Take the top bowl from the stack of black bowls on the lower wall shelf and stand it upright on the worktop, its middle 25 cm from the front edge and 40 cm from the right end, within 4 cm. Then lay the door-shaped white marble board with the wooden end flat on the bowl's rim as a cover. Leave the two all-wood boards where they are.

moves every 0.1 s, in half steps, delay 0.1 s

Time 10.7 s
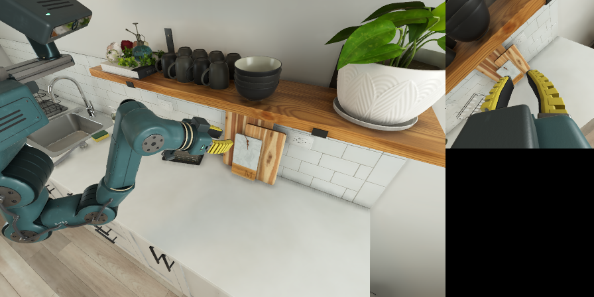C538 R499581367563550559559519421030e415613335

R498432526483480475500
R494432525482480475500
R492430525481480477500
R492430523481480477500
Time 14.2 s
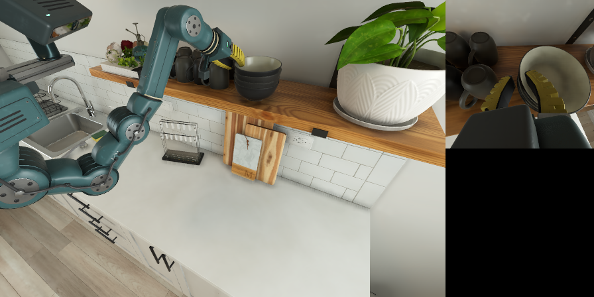C538 R511549426557557560582467453024e434574371

hold
hold
hold
R500496500499500496500
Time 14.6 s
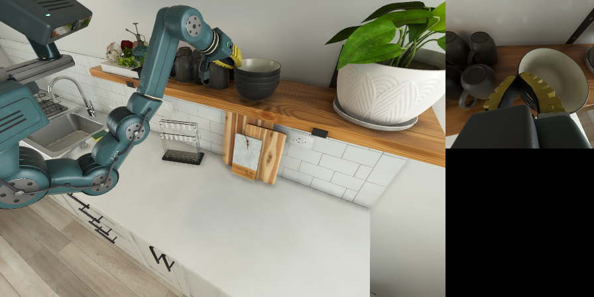C538 R511549426557557560582467453000e434574371

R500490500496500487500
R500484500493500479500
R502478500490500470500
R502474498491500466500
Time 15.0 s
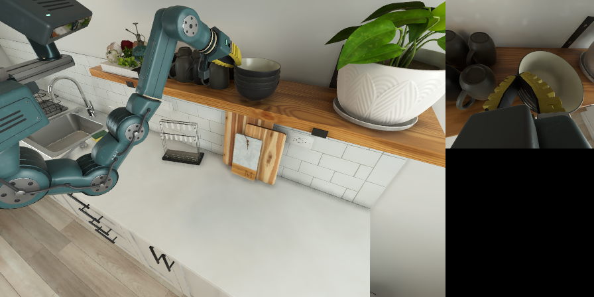C538 R511548426561554558579459454001e433575372

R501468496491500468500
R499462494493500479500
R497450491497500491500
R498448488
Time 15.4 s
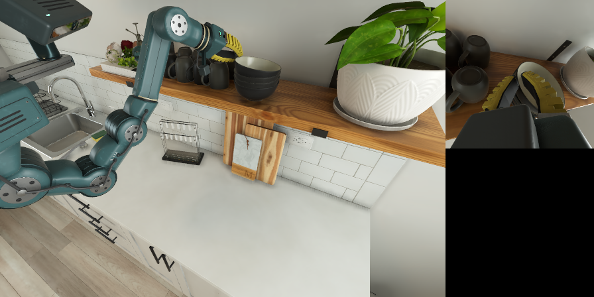C538 R511541425571543555568441458010e430577374

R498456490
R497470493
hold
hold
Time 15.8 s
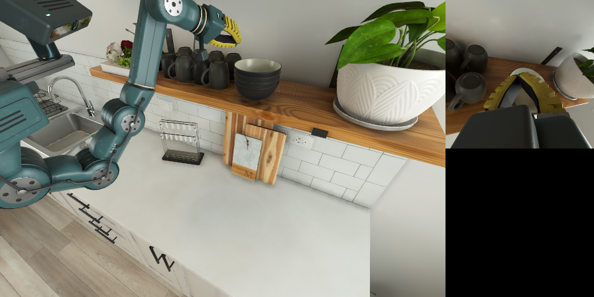C538 R510531423572543555568440458000e431568373

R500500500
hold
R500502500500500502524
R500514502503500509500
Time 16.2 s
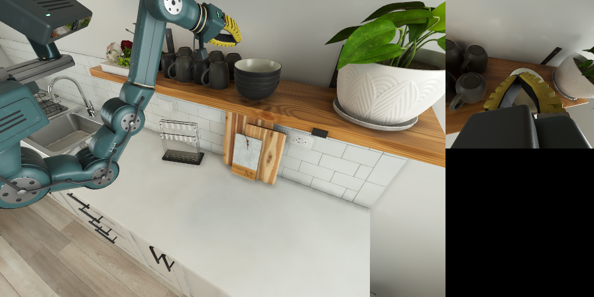C538 R510531423572543555568440458000e431568373

R500524502504500515500
R498530502506500517500
R498530502507500519500
R498534502507500521500
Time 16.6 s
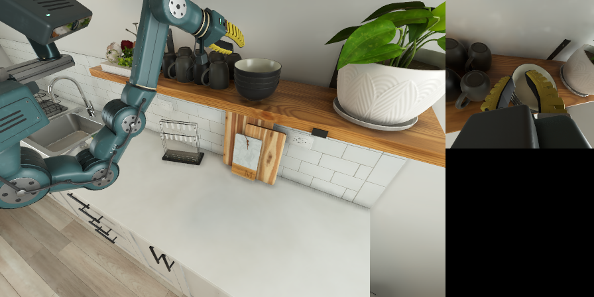C538 R510536423567548556574450456025e432569373

R500532502505500521500
R500532502505500519500
R499530504506500515500
R501530504504500511500
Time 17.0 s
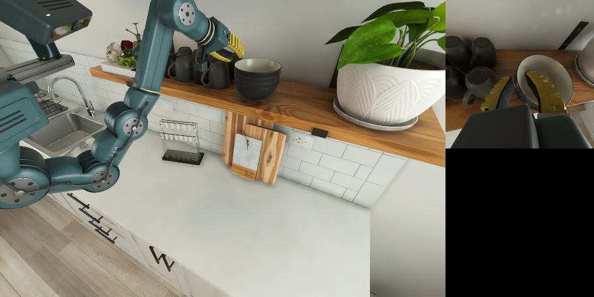C538 R510543424559555559580463453025e433570371

R505524507
R505522507500500502500
R505520507
hold
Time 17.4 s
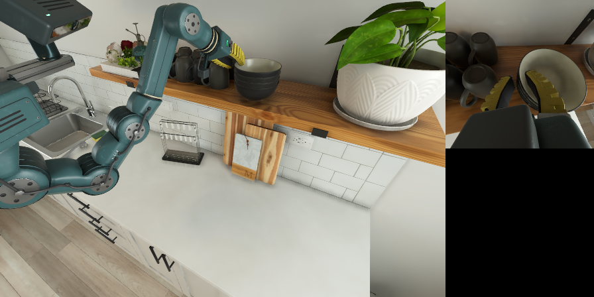C538 R510549425557557559582467453025e434573371

hold
R500500500500500500475
hold
hold
